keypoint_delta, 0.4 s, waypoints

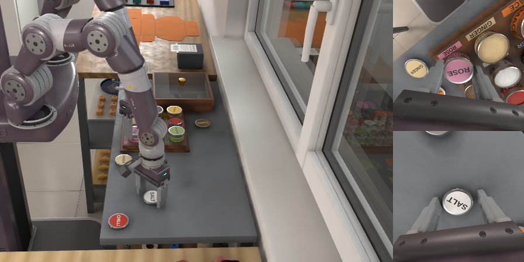R -75 877 980, -1 100 1, -77 -1 64, 70. L -150 832 1251, 1 100 0, 64 0 77, 55. Base. Camera 893, 3 55 83, 100 -6 0

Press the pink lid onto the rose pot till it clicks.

R502501500499499499499499499 L500503500493500492507500508 B500500500
